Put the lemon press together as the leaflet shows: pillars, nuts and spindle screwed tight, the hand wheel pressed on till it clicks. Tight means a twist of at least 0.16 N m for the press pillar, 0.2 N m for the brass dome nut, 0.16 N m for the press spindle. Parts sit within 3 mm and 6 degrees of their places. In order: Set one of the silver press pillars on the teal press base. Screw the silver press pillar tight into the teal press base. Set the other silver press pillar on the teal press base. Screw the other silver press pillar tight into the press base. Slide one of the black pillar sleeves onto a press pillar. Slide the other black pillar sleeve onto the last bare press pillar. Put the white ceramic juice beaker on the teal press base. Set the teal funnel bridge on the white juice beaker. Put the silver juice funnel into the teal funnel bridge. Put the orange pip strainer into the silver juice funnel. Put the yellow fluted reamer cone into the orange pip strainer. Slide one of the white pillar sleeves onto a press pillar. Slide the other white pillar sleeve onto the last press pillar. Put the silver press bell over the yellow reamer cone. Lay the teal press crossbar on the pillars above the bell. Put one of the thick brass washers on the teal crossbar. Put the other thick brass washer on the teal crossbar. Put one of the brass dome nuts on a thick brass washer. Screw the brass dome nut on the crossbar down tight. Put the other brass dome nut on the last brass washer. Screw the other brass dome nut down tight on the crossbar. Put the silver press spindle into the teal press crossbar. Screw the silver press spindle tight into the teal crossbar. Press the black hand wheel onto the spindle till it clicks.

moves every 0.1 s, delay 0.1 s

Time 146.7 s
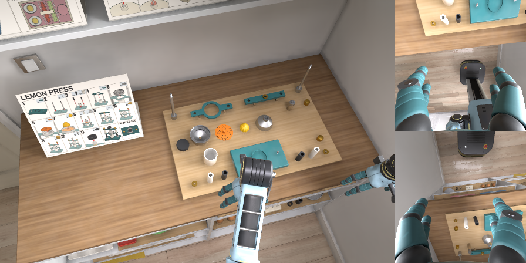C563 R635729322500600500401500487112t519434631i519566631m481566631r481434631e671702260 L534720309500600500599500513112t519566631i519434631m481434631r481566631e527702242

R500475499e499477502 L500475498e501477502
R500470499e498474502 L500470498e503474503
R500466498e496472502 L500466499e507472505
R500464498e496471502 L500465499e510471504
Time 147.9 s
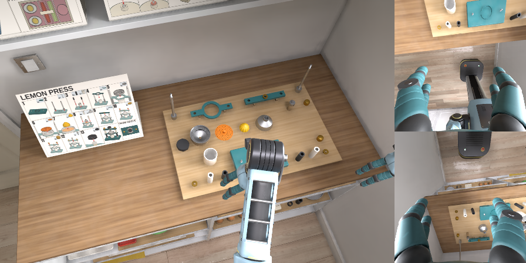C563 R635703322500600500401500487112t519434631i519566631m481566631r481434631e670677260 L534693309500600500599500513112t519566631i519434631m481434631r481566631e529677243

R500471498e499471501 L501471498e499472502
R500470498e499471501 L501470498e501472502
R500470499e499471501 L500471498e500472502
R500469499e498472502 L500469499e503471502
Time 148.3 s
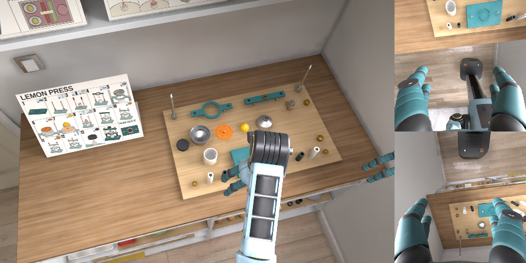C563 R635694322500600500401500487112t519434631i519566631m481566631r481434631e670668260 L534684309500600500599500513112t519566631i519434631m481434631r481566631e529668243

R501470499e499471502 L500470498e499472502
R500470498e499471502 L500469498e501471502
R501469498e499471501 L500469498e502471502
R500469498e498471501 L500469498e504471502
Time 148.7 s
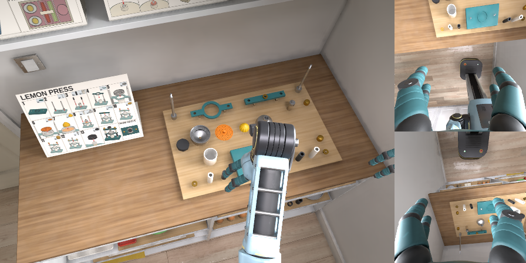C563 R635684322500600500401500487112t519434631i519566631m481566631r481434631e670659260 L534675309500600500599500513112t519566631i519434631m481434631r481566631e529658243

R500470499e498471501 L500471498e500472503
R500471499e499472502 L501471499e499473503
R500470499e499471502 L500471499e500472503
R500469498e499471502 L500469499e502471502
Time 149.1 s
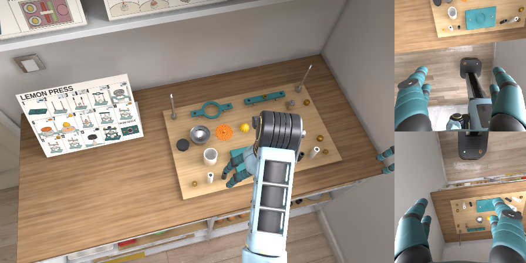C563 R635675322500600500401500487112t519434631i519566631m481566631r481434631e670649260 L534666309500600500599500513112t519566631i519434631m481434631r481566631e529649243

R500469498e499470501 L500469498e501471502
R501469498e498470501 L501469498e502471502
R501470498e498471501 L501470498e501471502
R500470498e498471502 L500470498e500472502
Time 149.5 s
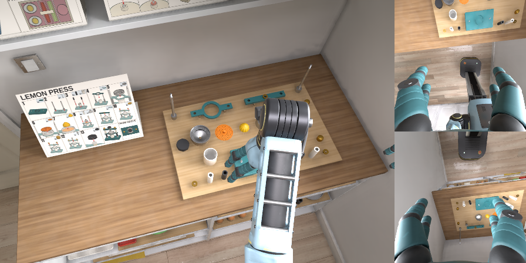C563 R635666322500600500401500487112t519434631i519566631m481566631r481434631e670640260 L534656309500600500599500513112t519566631i519434631m481434631r481566631e529640243

R500471499e499472502 L500471498e497473502
R500473499e501472502 L500474498e493473502
R500477499e502472501 L500477498e492473500
R500482498e502478501 L500482498e494479500
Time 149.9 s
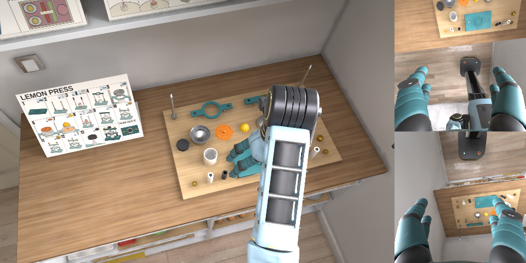C563 R635657322500600500401500487112t519434631i519566631m481566631r481434631e670631260 L534647309500600500599500513112t519566631i519434631m481434631r481566631e528631243

R500488498e500485501 L500487498e498486500
hold
hold
hold
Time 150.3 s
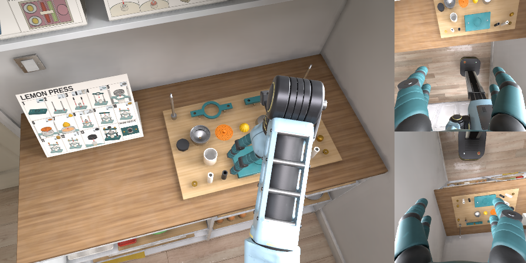C563 R635653322500600500401500487112t519434631i519566631m481566631r481434631e671625259 L534643309500600500599500513112t519566631i519434631m481434631r481566631e526625242

hold
hold
hold
B503498504
B509494513
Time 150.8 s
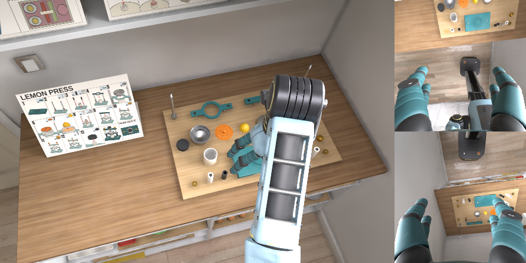C563 R635652322500600500401500487112t519434631i519566631m481566631r481434631e671625259 L534643309500600500599500513112t519566631i519434631m481434631r481566631e526625242

B518488526
B527483538
B535479549
L502501504 B542475558
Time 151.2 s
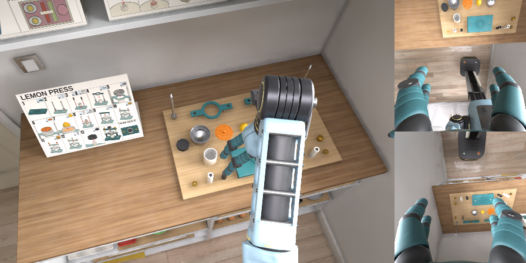C563 R629652329500600500402500480112t519434631i519566631m481566631r481434631e669625272 L529642310500600500598500519112t519566631i519434631m481434631r481566631e527625245

B547472566
B551470571
B554470574
B555469575
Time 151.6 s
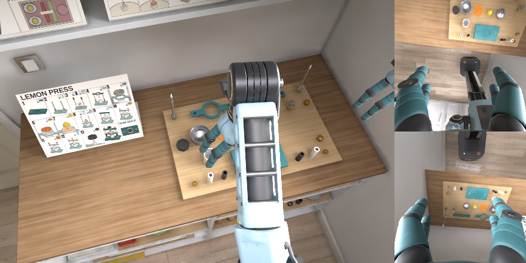C563 R612653354500600500407500463112t519434631i519566631m481566631r481434631e662625303 L517643317500600500593500537112t519566631i519434631m481434631r481566631e527625250

B553470574
R499499498 B550471570
B546473564
B541476557
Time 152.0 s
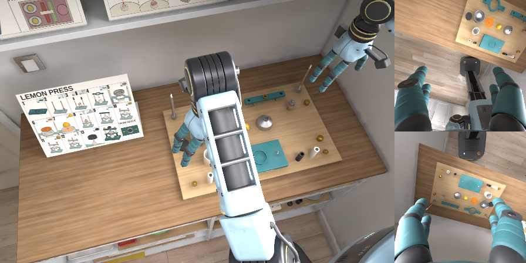C563 R586653377500600500417500444112t519434631i519566631m481566631r481434631e646625337 L501643320500600500583500556112t519566631i519434631m481434631r481566631e525625256

B534480548
B525484536
B516489524
B508495511
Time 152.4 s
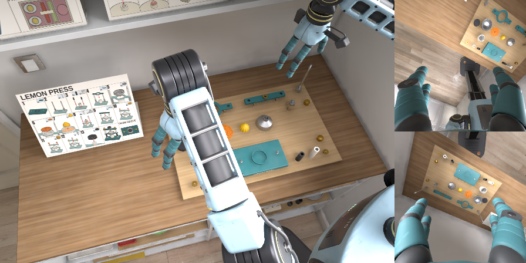C563 R566652388500600500426500432112t519434631i519566631m481566631r481434631e632624357 L491643320500600500574500567112t519566631i519434631m481434631r481566631e523624259

hold
hold
hold
hold
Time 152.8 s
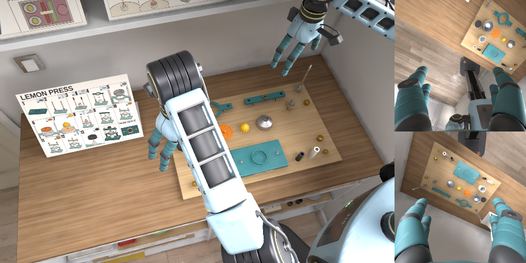C563 R564652388500600500428500431112t519434631i519566631m481566631r481434631e630624360 L490642318500600500573500569112t519566631i519434631m481434631r481566631e523624260

hold
hold
hold
hold
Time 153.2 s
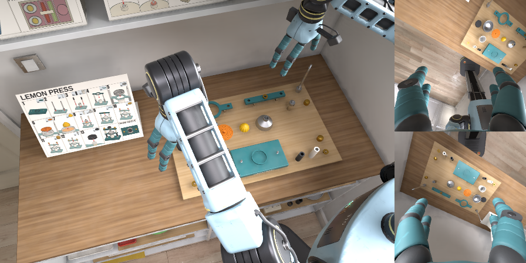C563 R563652389500600500428500431112t519434631i519566631m481566631r481434631e629625360 L489643319500600500573500569112t519566631i519434631m481434631r481566631e523625260

hold
R501500499
R499502502500499502500
R498504506501498505500
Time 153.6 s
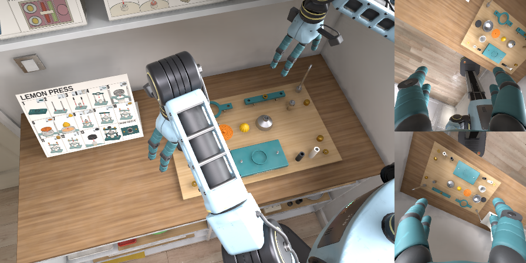C563 R564652388500600500428500431112t519434631i519566631m481566631r481434631e630625360 L490642318500600500573500569112t519566631i519434631m481434631r481566631e523625260

R496506509502496510500
R495507511503494515500 L502500499
R493508512504491520500
R490507513505489524500
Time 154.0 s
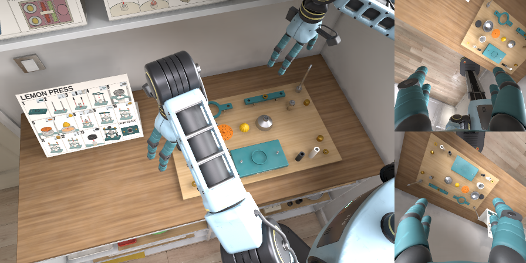C563 R562654391492600501430495429112t519434631i519566631m481566631r481434631e633625362 L489643319500600500573500569112t519566631i519434631m481434631r481566631e523625260

R486504512507487529500
R483498509509486535500
R482490503511484541500
R483478494513483547500
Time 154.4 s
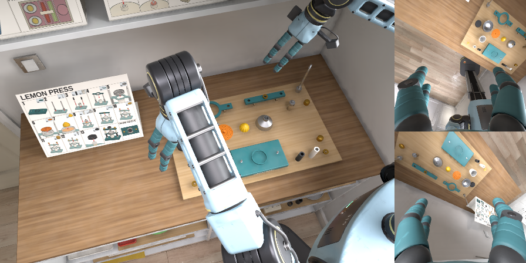C563 R557656395465594504443482420112t519434631i519566631m481566631r481434631e645628367 L489643319500600500573500569112t519566631i519434631m481434631r481566631e523625260

R488463486517482552500
R498449486522486557500
R511440499529493557500
R521436516537501553500
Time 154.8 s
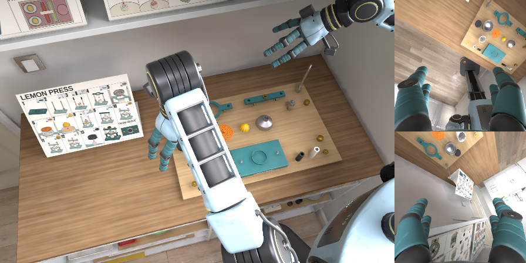C563 R551647394423563507470474408112t519434631i519566631m481566631r481434631e664639373 L489643319500600500573500569112t519566631i519434631m481434631r481566631e523625260

R523435525545506546500
R520432521555506539500
R514430505564503532500e515515498
R511432483571499527500e508507498
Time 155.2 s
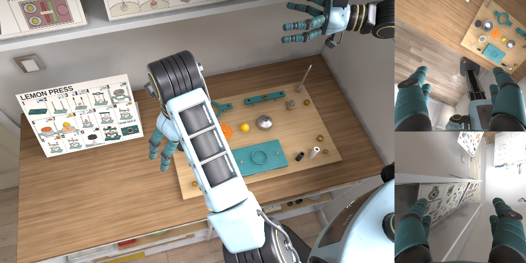C563 R557626401404510525475502403112t519434631i519566631m481566631r481434631e678652374 L490643319500600500573500569112t519566631i519434631m481434631r481566631e523625260

R509442461576495521500
R507459442579491516500e502501499
R502478430585487509500e497496500
R492498427593485502500e487487502
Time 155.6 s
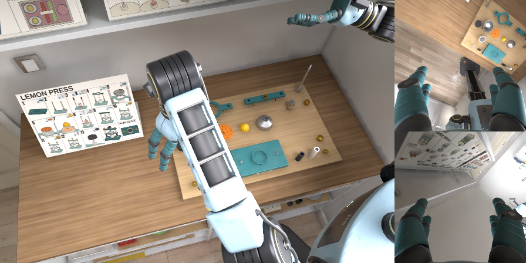C563 R559607393406468513469562428112t519434631i519566631m481566631r481434631e681653373 L489643319500600500573500569112t519566631i519434631m481434631r481566631e523625260

R479521433602482495500e472473503
R469544446606480488500e458462502
R467563464605476483500
R472576483599473477500
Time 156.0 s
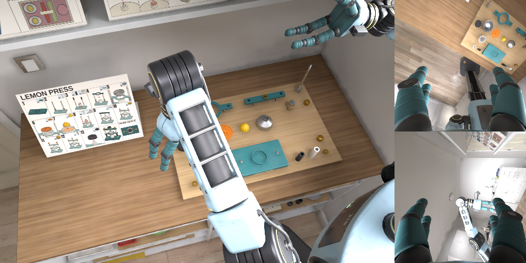C563 R556608372408479466474596511112t519434631i519566631m481566631r481434631e675647373 L490643319500600500573500569112t519566631i519434631m481434631r481566631e523625260

R483581502590470472500
R495578518579470468500e437470494
R507568529568471464500e438476492
R515556536558473462500e440482491
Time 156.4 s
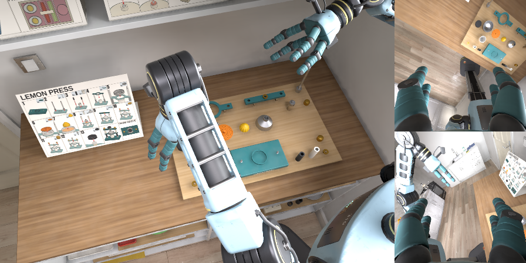C563 R549633369425546452477549584112t519434631i519566631m481566631r481434631e658636372 L489643319500600500573500569112t519566631i519434631m481434631r481566631e523625260

R521542537548476462500e444486489
R523529535539480463500e448490489
R524517529531484466500e454493488
R523509523524488470500e460495489
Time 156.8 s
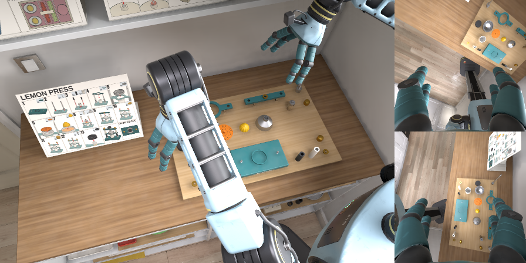C563 R555650381462589476462509592112t519434631i519566631m481566631r481434631e642631369 L489643319500600500573500569112t519566631i519434631m481434631r481566631e523625260

R520504517518491474500e467497490
R517500511514494479500e473499492
R512499507509496485500
R508498503506498491500
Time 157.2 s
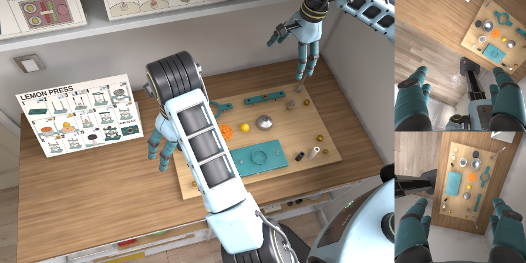C563 R561653388492600495452501588112t519434631i519566631m481566631r481434631e632630366 L489643319500600500573500569112t519566631i519434631m481434631r481566631e523624260

R504499501503499495500
hold
hold
hold
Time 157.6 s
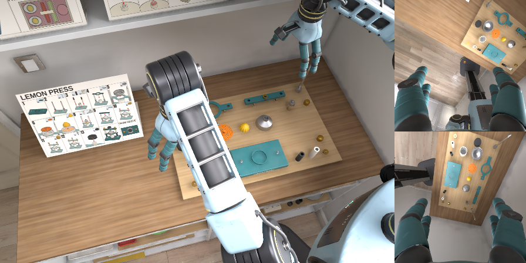C563 R563652389500600500451500587112t519434631i519566631m481566631r481434631e629630365 L489643319500600500573500569112t519566631i519434631m481434631r481566631e523625260

hold
hold
R502499498
R502499497
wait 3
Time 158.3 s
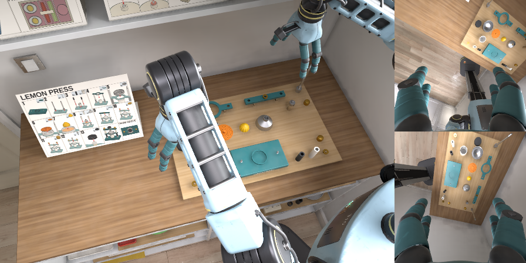C563 R563652389500600500451500587112t519434631i519566631m481566631r481434631e629629365 L489643319500600500573500569112t519566631i519434631m481434631r481566631e523625260

hold
R511503498t500511500i500489500m500489500r500511500 L504500487e494498484
R522507498500500499500t500512500i500488500m500488500r500512500 L508500473e488496465
R539515498502500498500t500511500i500489500m500489500r500511500 L514500455e484496444
R552523499503500495500t500511499i500490499m500490499r500510499 L519499444e482501435
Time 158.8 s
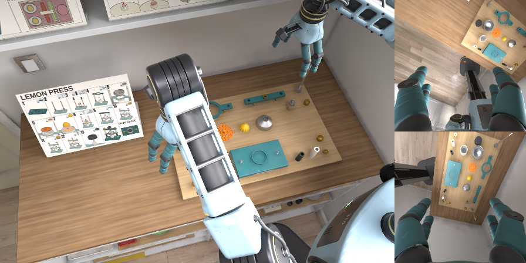C563 R565653389500600500451500587099t519443632i519558632m481558632r481442632e632629366 L490643316500600500573500569112t519566631i519434631m481434631r481566631e522624256

R561531502504500493500t500511500i500489500m500489500r500511500 L519499444
R565537506504500491500t500511500i500489500m500489500r500511500 L516499453
R564542512504500490500t500512500i500488500m500488500r500512500 L510499470
R562546518505500490500t500512500i500489500m500489500r500511500e549524510
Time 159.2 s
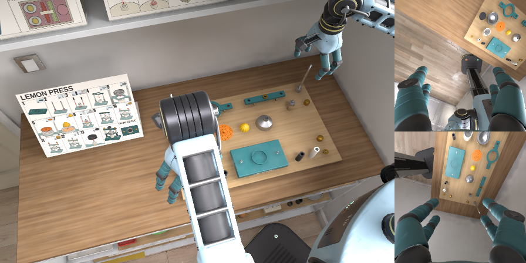C563 R582661390506600504451499587074t519456631i519546631m481546631r481454631e649632370 L495643300499600501573500569112t519566631i519434631m481434631r481566631e518624236

R559548524505500489500t500512500i500489500m500489500r500511500e544526509 L502500495
R557550527505500489500t500512500i500488500m500488500r500512500
R553551531505500489500t500510500i500488500m500488500r500512500e533537512
R549551534505500489500t500505500i500490500m500490500r500511500
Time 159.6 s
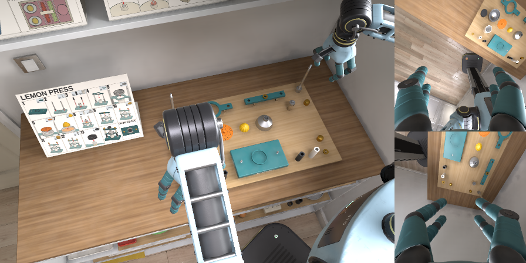C563 R601676397516598510451499587047t519470631i519533631m481534631r481466631e664640373 L496643297500600500573500569112t519566631i519434631m481434631r481566631e517625233

R544552539505500489500t500503500i500494500m500494500r500506500
R539552544506500489500t500504499i500495499m500495499r500505499
R533553549505500491500t500510497i500487496m500487496r500512496e509531510
R529553552504500493500t500501500i500499500m500499500r500501500e504529510
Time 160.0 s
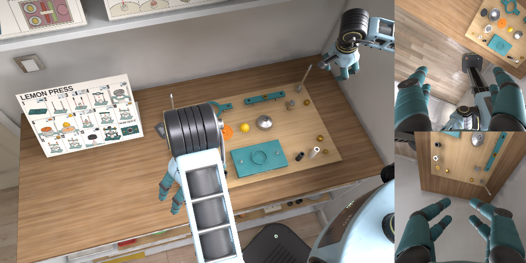C563 R615692409526595515451500587031t519477631i519524631m481524631r481476631e672651377 L496643297500600500573500569112t519566631i519434631m481434631r481566631e517625233

R524553555503500495500t500497501e499528511
R521553558e494525511
R516552561e485521513
R511550563e476519515
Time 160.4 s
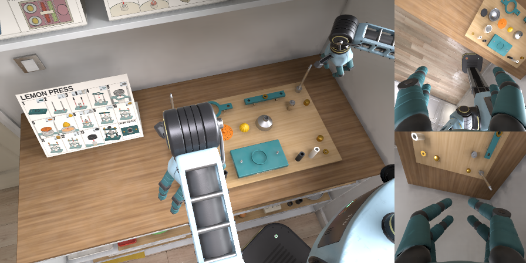C563 R622708426532593517451501587028t519478631i519522631m481522631r481478631e672660380 L496643297500600500573500569112t519566631i519434631m481434631r481566631e517625233

R505549565e465519517
R500547565e455517517
R496544560
R494538552
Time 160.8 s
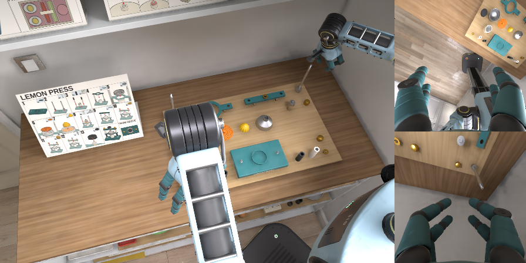C563 R624723446533593517451502587030t519477631i519523631m481523631r481477631e663665385 L496643297500600500573500569112t519566631i519434631m481434631r481566631e517625233

R494532537
R496526521
R498518509
hold
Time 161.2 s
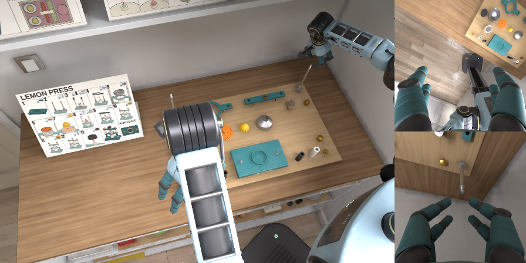C563 R622734459533593517451501587030t519477631i519523631m481523631r481477631e649670388 L496643297500600500573500569112t519566631i519434631m481434631r481566631e517625233

hold
hold
hold
hold
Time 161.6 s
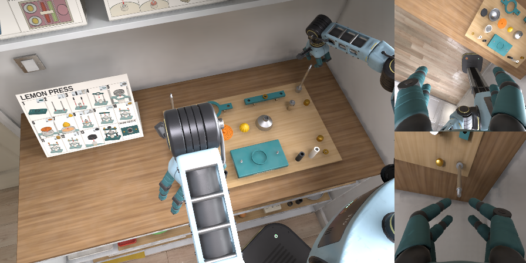C563 R622737460533593518451500587030t519477631i519523631m481523631r481477631e648672388 L496643297500600500573500569112t519566631i519434631m481434631r481566631e517625233

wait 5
R500498498 L500499497
L500499496
hold
hold
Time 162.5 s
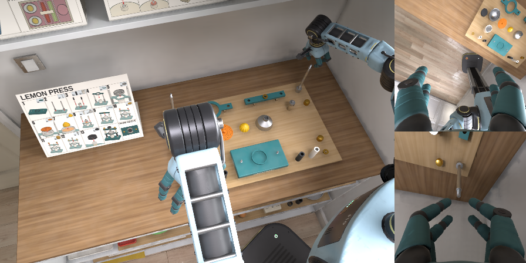C563 R622737460533593518451500587030t519477631i519523631m481523631r481477631e648672388 L496643297500600500573500569112t519566631i519434631m481434631r481566631e517625232

hold
hold
R501509497
R501520496
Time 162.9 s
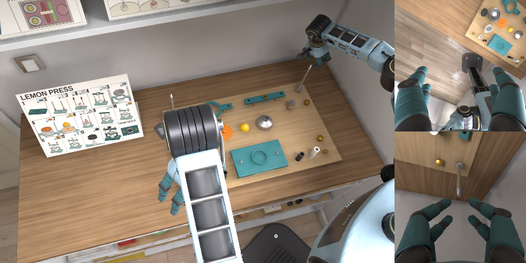C563 R622737460533593518451500587030t519477631i519523631m481523631r481477631e648672388 L496643296500600500573500569112t519566631i519434631m481434631r481566631e517625232

R501531496
R500536497
R500533497
R500527498
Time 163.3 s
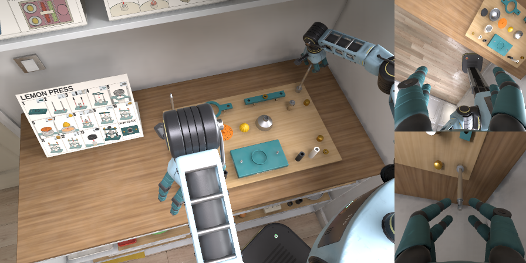C563 R622746460533593518451500587030t519477631i519523631m481523631r481477631e647675389 L496643296500600500573500569112t519566631i519434631m481434631r481566631e517625232

R501516498
R501508498 L501500498
hold
Rt500505500i500494500m500494500r500505500
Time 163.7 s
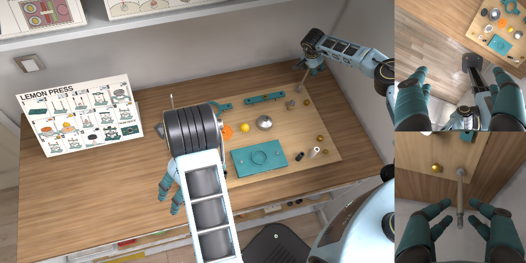C563 R622752460533593518451500587030t519477631i519523631m481523631r481477631e646678389 L496643296500600500573500569112t519566631i519434631m481434631r481566631e517625232

hold
Rt500505500i500494500r500506500
Rt500505500i500494500m500494500r500506500
Rt500505500i500494500m500494500r500505500
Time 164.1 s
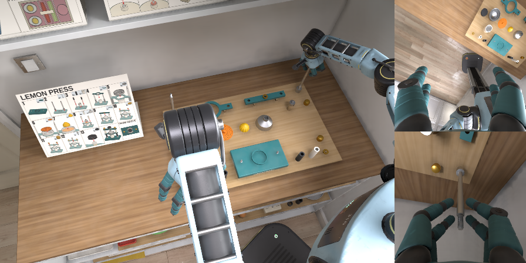C563 R622752459533593518451500587019t519482631i519517631m481518631r481482631e646678389 L496643296500600500573500569112t519566631i519434631m481434631r481566631e517625232

Rt500505500i500494500m500494500r500506500
Rt500505500i500494500m500494500r500506500
Rt500505500i500494500m500494500r500506500
Rt500500499i500499500m500494500r500506500
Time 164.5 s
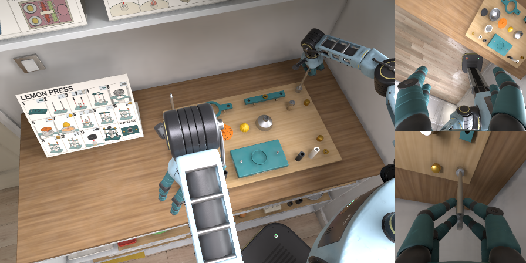C563 R622752460533593518451500587009t519487632i519512632m481511631r481489631e646678389 L496643296500600500573500569112t519566631i519434631m481434631r481566631e517625232

Rm500494500r500506500
Rt500509496i500486494m500490495r500510495
Rt500523489i500467480m500472481r500528481
Rt500533479i500455462m500460463r500540463
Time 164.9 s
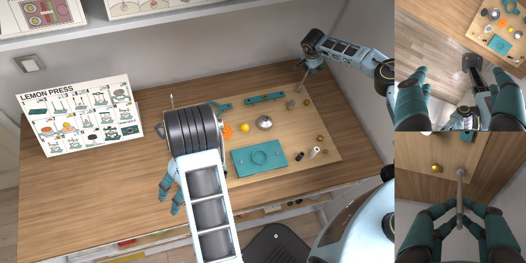C563 R622752460533593518451500587007t519488631i519511632m481506631r481494631e646678389 L496643296500600500573500569112t519566631i519434631m481434631r481566631e517625232

Rt500534476i500452455m500458458r500542458
Rt500533477m500459459r500541459
Rt500532478r500541460
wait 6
R500495498
R500491498
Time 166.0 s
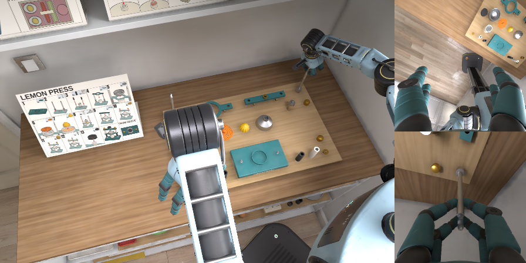C563 R622752460533593519451500587004t519490630i519511632m481504630r481495630e646678389 L496643296500600500573500569112t519566631i519434631m481434631r481566631e517625232

R500484497
R499478496
R497471492500499500500
R495466486
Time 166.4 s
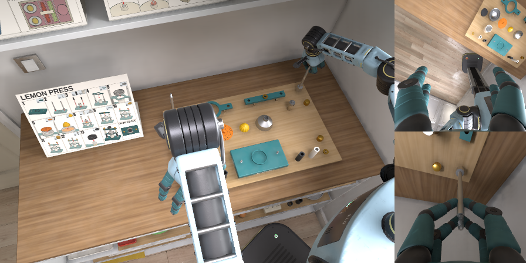C563 R622748459533593519450500587004t519490630i519511632m481504630r481495630e647676389 L496643297500600500573500569112t519566631i519434631m481434631r481566631e517625232

R491464478500497500500
R488464469500495500500
R483467459500493500500
R479470450500492500500e524483493
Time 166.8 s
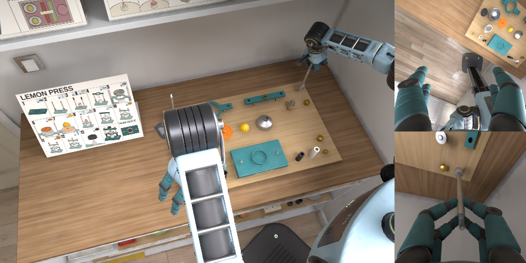C563 R619737453532593520447499585004t519490630i519511632m481504630r481495630e653671388 L496643296500600500573500569112t519566631i519434631m481434631r481566631e517625232

R475474443500490501500e521484493
R473478438500489501500e517488494
R471483435500488501500
R471486433500487500500
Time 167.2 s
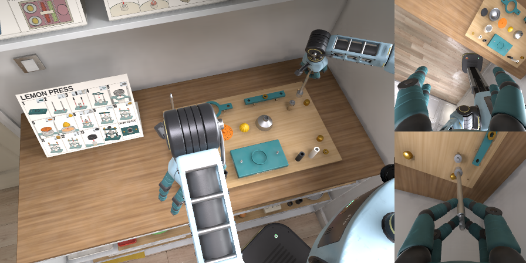C563 R612730437528593525438498579004t519490630i519511632m481504630r481495630e661666386 L496643296500600500573500569112t519566631i519434631m481434631r481566631e517625232

R471489433500487500500
R470491432499487500500
R470494432499487501500t500531479i500452454
R470497432499487501500e485491502
